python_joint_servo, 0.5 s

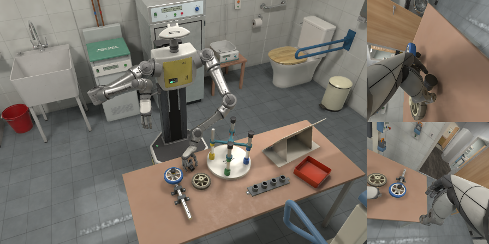R joints 48 77 -19 126 -118 101 -113, 520 -322 1092, 5 -2 -100, 95 -32 5, 63, tips 12 11 134, 25 90 135, 6 90 135, -11 90 132. L joints 57 18 -85 81 18 -39 17, 666 -112 745, 49 11 -86, -22 97 0, 41, tips 12 -11 134, 16 -90 135, 7 -47 80, -11 -44 71. Torso joints 715. Base. Camera 1802 -508 2207, -72 23 -66, 33 94 -3
right.servo_j([0.830, 1.339, -0.336, 2.206, -2.052, 1.757, -1.977])
right.gripper.move(0.063)
right.move_thumb(0.012, 0.011, 0.134)
right.move_index(0.025, 0.090, 0.135)
right.move_middle(0.006, 0.090, 0.135)
right.move_ring(-0.011, 0.090, 0.132)
left.servo_j([0.997, 0.321, -1.487, 1.415, 0.321, -0.677, 0.290])
left.gripper.move(0.041)
left.move_thumb(0.012, -0.011, 0.134)
left.move_index(0.016, -0.090, 0.135)
left.move_middle(0.007, -0.047, 0.080)
left.move_ring(-0.011, -0.044, 0.071)
torso.move(0.715)
base.move(0.000, 0.000, 0.000)

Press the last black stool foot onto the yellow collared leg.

right.gripper.move(0.062)
right.move_thumb(0.012, 0.012, 0.134)
right.move_index(0.025, 0.089, 0.135)
right.move_middle(0.006, 0.091, 0.135)
left.gripper.move(0.032)
left.move_thumb(0.013, -0.016, 0.134)
left.move_index(0.016, -0.081, 0.135)
